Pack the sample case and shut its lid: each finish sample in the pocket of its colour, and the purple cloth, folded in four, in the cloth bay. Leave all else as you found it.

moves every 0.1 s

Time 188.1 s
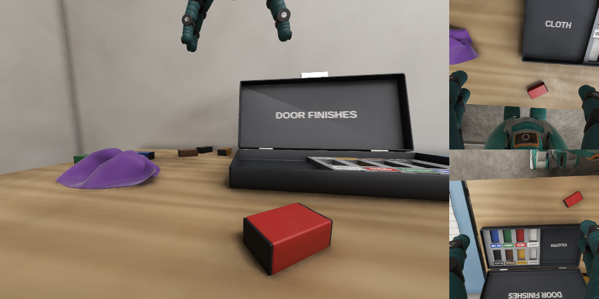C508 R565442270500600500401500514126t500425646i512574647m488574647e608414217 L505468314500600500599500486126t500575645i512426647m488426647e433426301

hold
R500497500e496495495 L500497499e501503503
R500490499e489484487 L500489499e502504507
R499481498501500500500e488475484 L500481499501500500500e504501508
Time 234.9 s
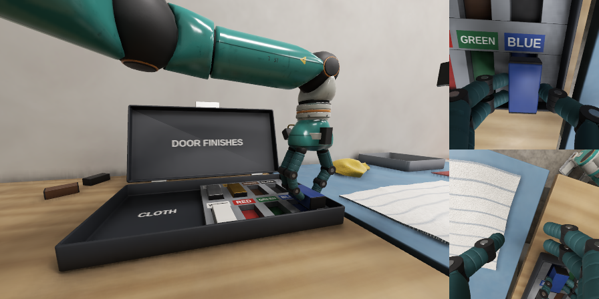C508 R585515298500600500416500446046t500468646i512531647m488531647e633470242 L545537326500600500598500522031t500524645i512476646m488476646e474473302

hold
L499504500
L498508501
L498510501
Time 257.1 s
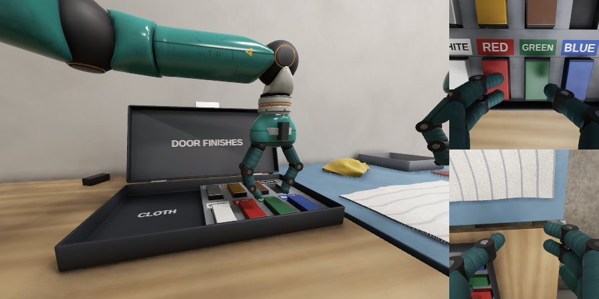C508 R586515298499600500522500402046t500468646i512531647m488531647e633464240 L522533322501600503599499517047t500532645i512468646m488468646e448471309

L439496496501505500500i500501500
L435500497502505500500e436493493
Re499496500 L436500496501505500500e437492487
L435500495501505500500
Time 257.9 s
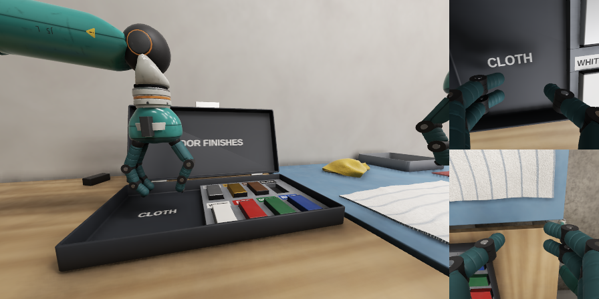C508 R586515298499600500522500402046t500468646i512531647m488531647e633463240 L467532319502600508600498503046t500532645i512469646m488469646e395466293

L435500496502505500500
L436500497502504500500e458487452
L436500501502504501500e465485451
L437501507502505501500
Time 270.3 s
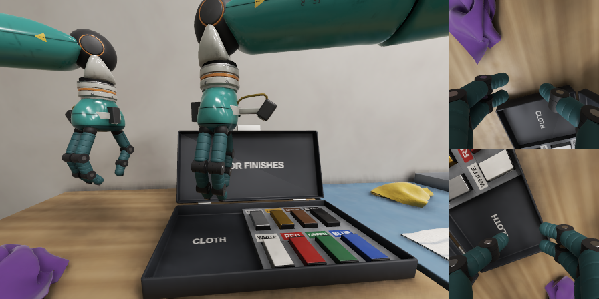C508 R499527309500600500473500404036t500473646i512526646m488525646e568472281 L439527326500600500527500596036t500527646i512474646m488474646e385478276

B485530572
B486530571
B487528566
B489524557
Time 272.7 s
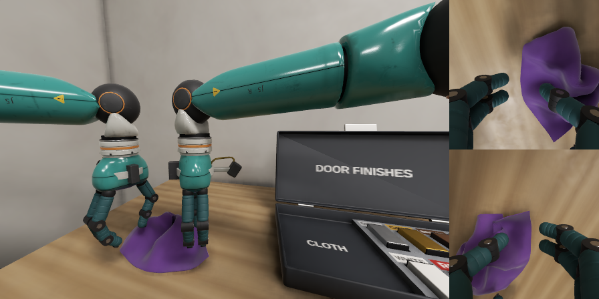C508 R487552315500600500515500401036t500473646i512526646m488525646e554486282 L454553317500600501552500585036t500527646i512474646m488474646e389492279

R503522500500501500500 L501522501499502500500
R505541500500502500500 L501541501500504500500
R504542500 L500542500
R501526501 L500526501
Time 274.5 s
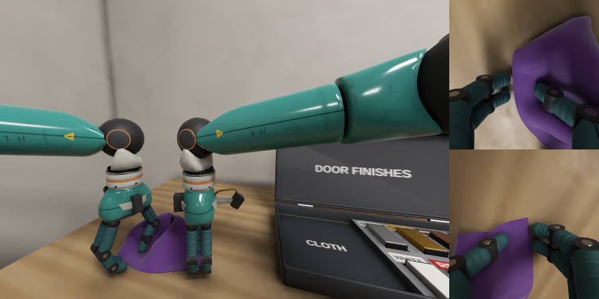C508 R489567316499600501513501401027t500472645i512516646m488516647e554495281 L454567318500600500555500584027t500520645i512476646m488476646e391499280

Ri500495500m500495500 Lt500479491i500518495m500517495
Ri500495500m500495500 Lt500472486i500524491m500523492
Ri500495500m500495500 Li500521493m500520493
Ri500495500m500495500 Lt500486493i500515496m500514496
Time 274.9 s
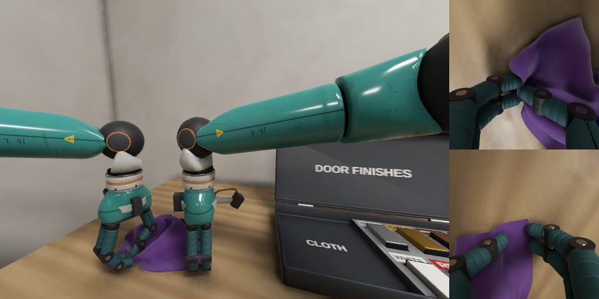C508 R489567316499600501513501401021t500473645i512511646m488511647e554494281 L454568318500600500555500584000t500503638i512491641m488490641e391499280

Ri500495500m500495500 Lt500486493i500515496
Ri500495500m500495500 Lt500485492m500513496
Ri500495500m500495500 Lt500484491i500514494m500514495
Ri500495500m500495500 Lt500483491i500515494
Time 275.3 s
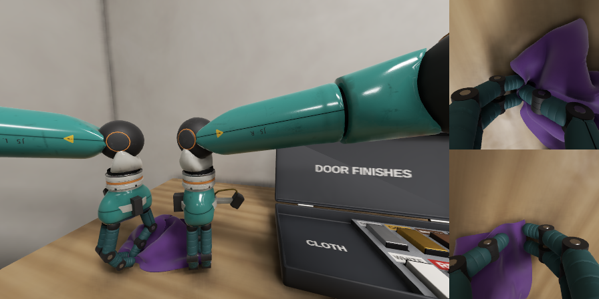C508 R489567316499600501513501401015t500473645i512506646m488506647e554495281 L454568318500600500555500584000t500503640i512491642m488491642e391499280

Ri500495500m500495500
Ri500495500m500495500 Lt500483490m500515494
Rt500506499i500496498m500496498 Lt500483489i500516493
Rt500518494i500488493m500488493
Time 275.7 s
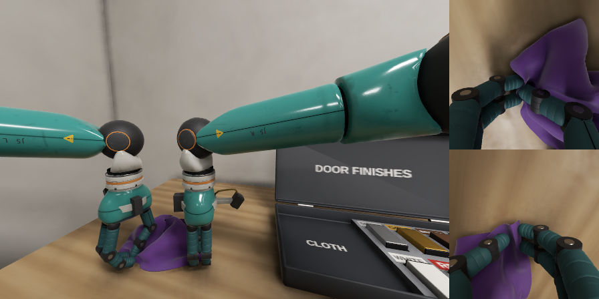C508 R489567316499600501513501401007t500476644i512500645m488500645e554495281 L454568318500600500555500584000t500502640i512491643m488491643e391499279

Rt500529488i500481488m500481488
R500496499499501500500t500526488i500482489m500482489 L499498500501497500500
R499480499501504500500 L499483500502492499500
R497466500502507501500t500522490i500484491m500483491 L498468501502488498500t500482489i500516493m500516493
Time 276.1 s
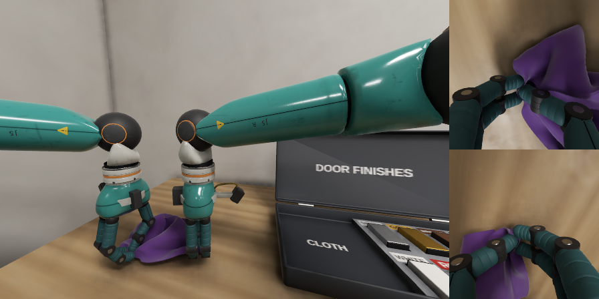C508 R488562315499600502510502400000t500484642i512496643m488496643e555493281 L454563317501600502548498588000t500503640i512492643m488491643e390498278

R494460499503508501500t500522489i500483490m500483490 L496462501502487497500
R490462499503508501500m500482490 L492462501502486497500i500517493m500516493
R483459501503509502500t500523489 L486459503503484497500t500481488i500517492
R479458501503510502500 L482457504503483497500m500517492
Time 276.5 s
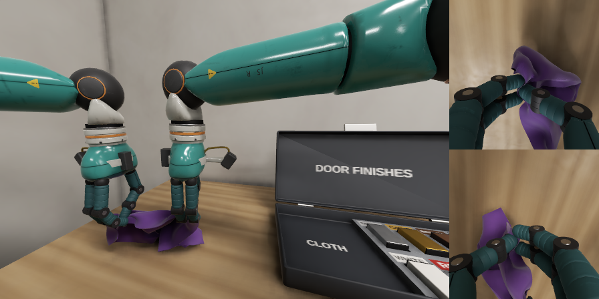C508 R483544316497600508496508400000t500484643i512495643m488496644e554483282 L449545319504600507527492596000t500503641i512492644m488492644e385489276

R477457500503510502500 L481455504502483496500i500517492
R482467500502507502500i500482489m500482489 L485466503501487497500t500480488
R491485500501503501500t500524488 L492485502
R498498501 L498498501500499500500
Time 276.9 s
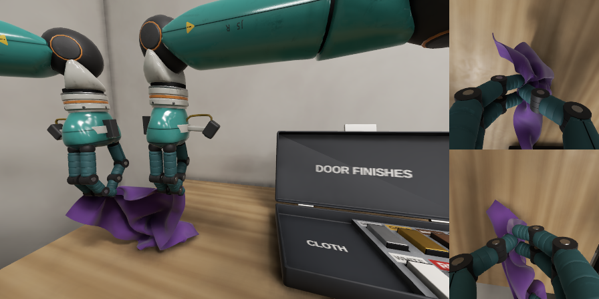C508 R477533316496599511488510401000t500484643i512495644m488496644e549475282 L444534320506599510513490599000t500503641i512492644m488492644e380482272

Lt500480487i500518491m500517492
hold
hold
hold
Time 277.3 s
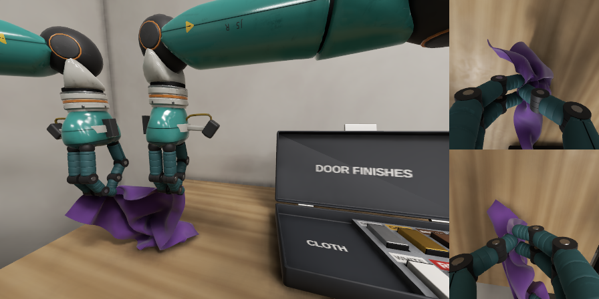C508 R477533316496599511488510401000t500484643i512495644m488496644e549475282 L444533320506599510513489599000t500503641i512492644m488492644e380482271

R500503500 L501503500e500497500
hold
hold
hold
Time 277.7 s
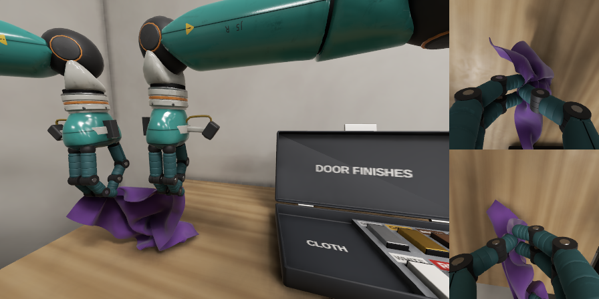C508 R477533316496599511488510401000t500484643i512495644m488496644e549475282 L445534320506599510513489599000t500503641i512492644m488492644e380481271

hold
hold
R502515497498501500500 L500515498498500500500
R505529495496501501500 L501529496496500500500
R509534493496501501500 L506534494496500500500
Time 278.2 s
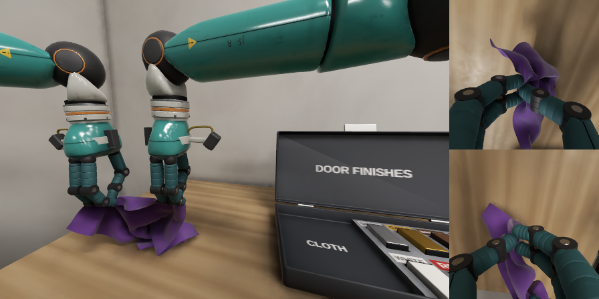C508 R478539315496600508487507401000t500484643i512495644m488496644e550479282 L445540319506600507513492599000t500503641i512492644m488492644e380484272

R513531491497501501500 L511531492497501501500
R517528489497501500500 L516529490497502501500
R520527490498501500500 L519528490
R522526491498501500500 L522526492498501500500
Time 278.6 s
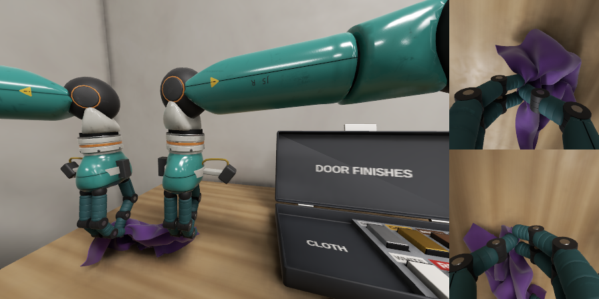C508 R484552310495600504486504401000t500484643i512495644m488496644e557486282 L451553315505600503514496599000t500503641i512492644m488492644e384491275

R524525492497501501500 L524525494497501500500
R526523495497501500500 L526522496497501500500
R529521498498501500500 L528520498
R530517501 L530517502
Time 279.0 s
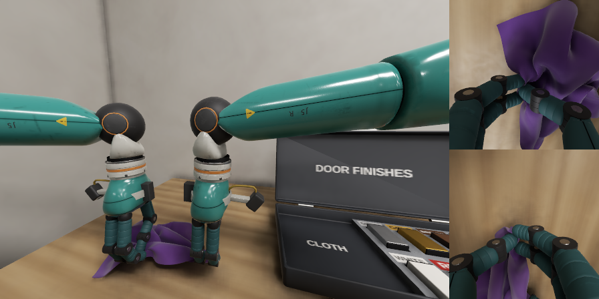C508 R495561308495600501484500401000t500484643i512495644m488496644e568492281 L462562313505600499516500599000t500503641i512492644m488492644e392499280

R529514503 L529515504
R519509502 L519508503t500489493i500511495m500510495
Lt500507501i500496500m500496500
L499500500500500500500t500520504i500486502m500487502
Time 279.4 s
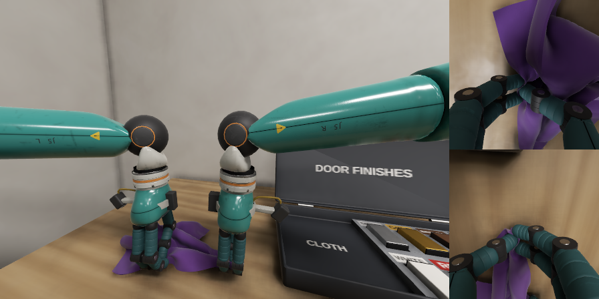C508 R504565309494600501484500401000t500484643i512495644m488496644e574494279 L470566314505600499516500599000t500504641i512492644m488491644e399503284

Lt500522504i500484502m500485502
Lt500516503m500488502
Lt500506501i500495501m500495501
hold
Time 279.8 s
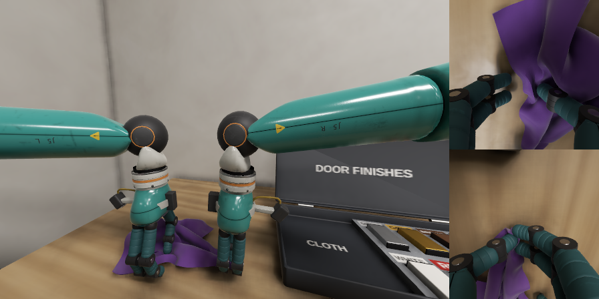C508 R503565309495600501484500401000t500484643i512495644m488496644e574494279 L470566314505600499516500599030t500524645i512477646m488477646e399503284

L500498499t500502500i500498500m500498500
L499486497500501501500m500498500
L497474495500502502500
L487472498501503502500
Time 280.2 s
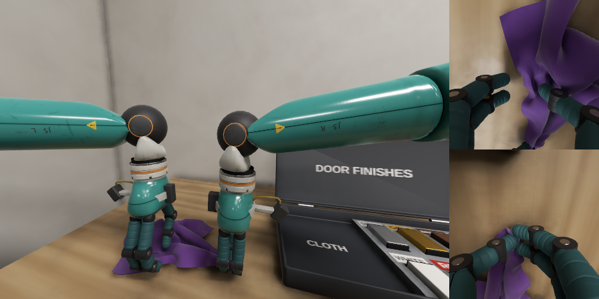C508 R503565309495600501484500401000t500484643i512495644m488496644e574494279 L469560313504600499517500598033t500526645i512475646m488475646e398500284

R500500500 L476476502501504502500
L464484506500504503500
L461491509500503503500
L474497507
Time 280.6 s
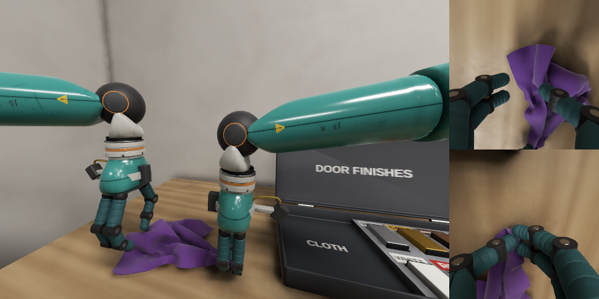C508 R503565309495600501484500401000t500484643i512495644m488496644e574494279 L456553315500600500522500597034t500526645i512475646m488475646e390493280

hold
L500500500
hold
hold
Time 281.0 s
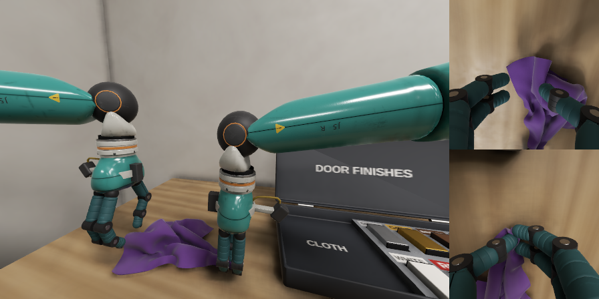C508 R503565309495600501484500401000t500484643i512495644m488496644e574494279 L454553316500600500523500597034t500526645i512475646m488475646e389492279

hold
L500500500
R500499501
L500499500
hold
L500500500
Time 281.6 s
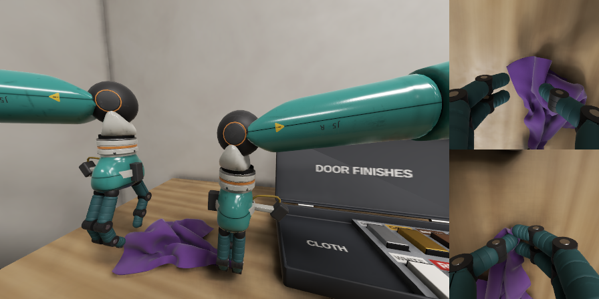C508 R503565309495600501484500401000t500484643i512495644m488496644e574494279 L454552316500600500523500597034t500526645i512475646m488475646e389492279

hold
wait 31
L502513494500490500500t500501500i500499500m500499500
L503525488500481500500
L503530487500479500500
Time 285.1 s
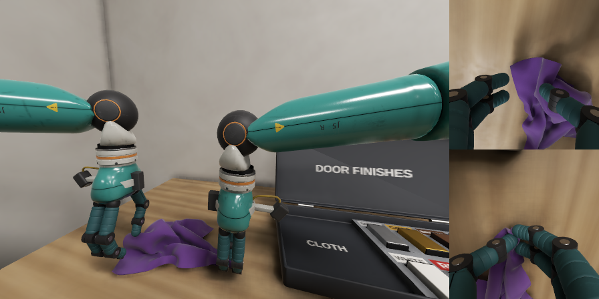C508 R503565309495600501484500401000t500484643i512495644m488496644e574494279 L454558313500600500509500600035t500527645i512474646m488475646e389495278

L503528490500482500500
L502525494500489499500
L501520497t500496500i500504500m500504500
L500511499t500495500i500505500
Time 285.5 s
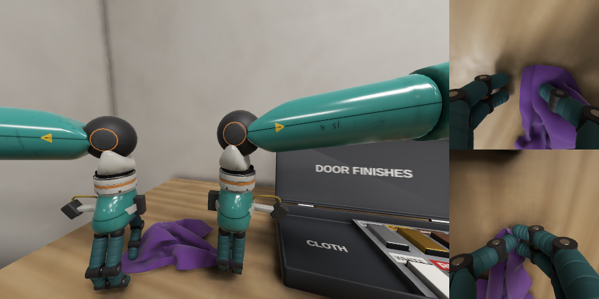C508 R503565309495600501484500401000t500484643i512495644m488496644e574494279 L455567311500600501491499600034t500526645i512474646m488475646e389501277

hold
L499510499t500501500m500504500
Li500504500m500504500
hold
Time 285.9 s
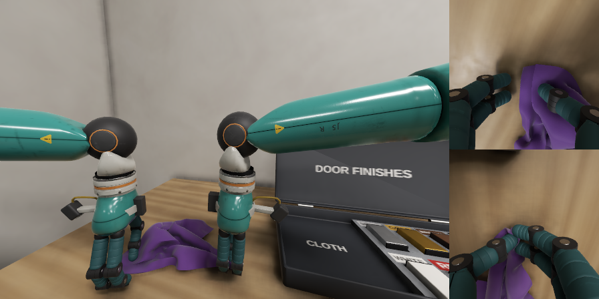C508 R503565309495600501484500401000t500484643i512495644m488496644e574494280 L455567311500600501491499600031t500526645i512477646m488478646e389501277

R500499501 Li500504501m500504501
Lt500501501
Lt500501501i500504501m500504501
Li500505500m500505500
Li500505500m500505500
Li500505500m500506500
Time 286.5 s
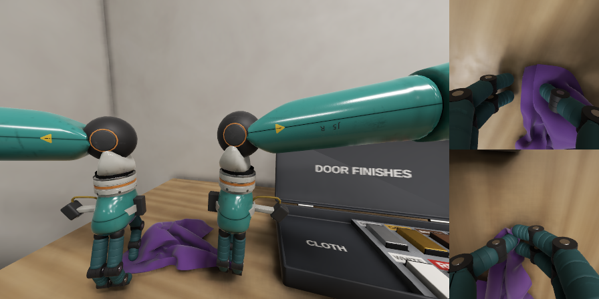C508 R503565309495600501484500401000t500484643i512495644m488496644e574494280 L455567311500600501491500600029t500527645i512480646m488481647e389501277

Li500505500
Lm500505500
Li500505500m500505500
Li500505500m500505500
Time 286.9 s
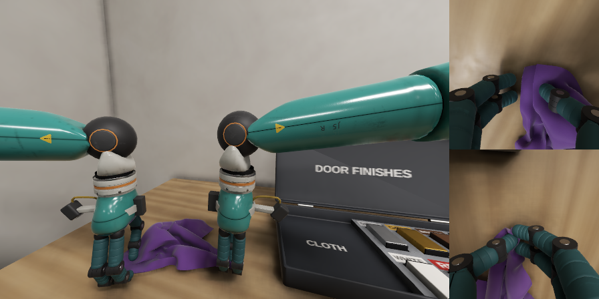C508 R503565309495600501484500401000t500484643i512495644m488496644e574494280 L455567311500600501491499600025t500526645i512483646m488486646e389501277

Lm500505500
Li500504500m500505500
Li500504500
Lm500504501
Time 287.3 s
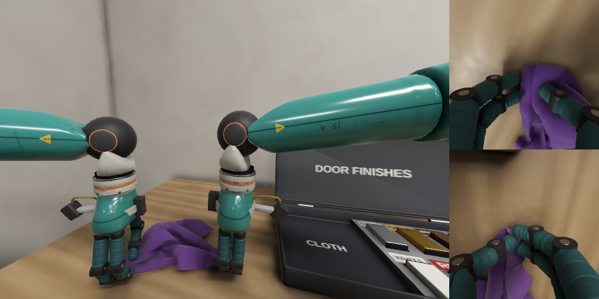C508 R503565309495600501484500401000t500484643i512495644m488496644e574494280 L455567311500600501491499600020t500526645i512487646m488490646e389501277

Li500504501m500504501
Lt500502501i500504501m500504501
Li500504500m500505500
Li500505500m500505500
Li500505500m500505500
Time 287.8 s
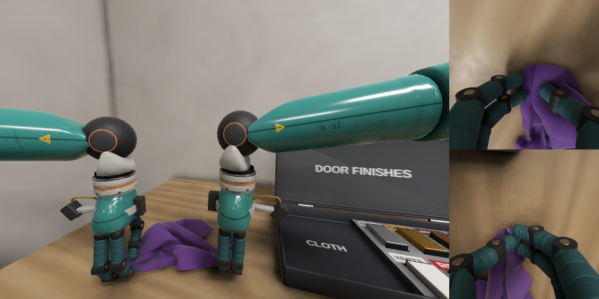C508 R503565309495600501484500401000t500484643i512495644m488496644e574494280 L455567311500600501491499600015t500526645i512492646m488496646e389501277

Lm500504500
Li500504501
Li500504501
Li500504501
